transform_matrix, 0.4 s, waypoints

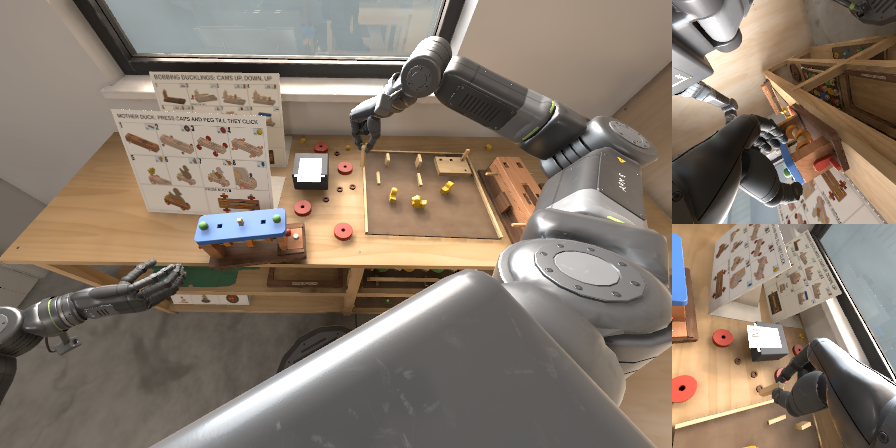R 464 -323 230, -3 -3 -100, 91 41 -4, 0, tips 15 34 124, 17 54 126, 7 45 62, -10 42 56, -22 42 51. L 415 221 114, 70 -65 -31, 70 71 10, 59, tips 15 -10 124, 22 -84 125, 4 -84 125, -12 -85 122, -27 -86 109. Base. Head -27 55. Camera 64 -33 603, 49 -26 -83, -46 -89 1
right matrix: -0.411 0.911 -0.033 0.464 0.912 0.410 -0.030 -0.323 -0.014 -0.043 -0.999 0.230; gripper: 0.000; thumb: 0.015 0.034 0.124; index: 0.017 0.054 0.126; middle: 0.007 0.045 0.062; ring: -0.010 0.042 0.056; little: -0.022 0.042 0.051
left matrix: -0.153 0.699 0.698 0.415 0.285 0.708 -0.647 0.221 -0.946 0.100 -0.307 0.114; gripper: 0.059; thumb: 0.015 -0.010 0.124; index: 0.022 -0.084 0.125; middle: 0.004 -0.084 0.125; ring: -0.012 -0.085 0.122; little: -0.027 -0.086 0.109
base: 0.000 0.000 0.000
head: -0.475 0.968

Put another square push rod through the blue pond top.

right matrix: -0.576 0.816 -0.041 0.466 0.817 0.575 -0.032 -0.220 -0.002 -0.052 -0.999 0.244; thumb: 0.018 0.046 0.121; index: 0.018 0.042 0.122; middle: 0.007 0.044 0.063; little: -0.021 0.041 0.051
left matrix: -0.153 0.700 0.698 0.415 0.284 0.708 -0.647 0.222 -0.947 0.100 -0.307 0.114; thumb: 0.015 -0.010 0.125; index: 0.021 -0.084 0.125
head: -0.476 0.967
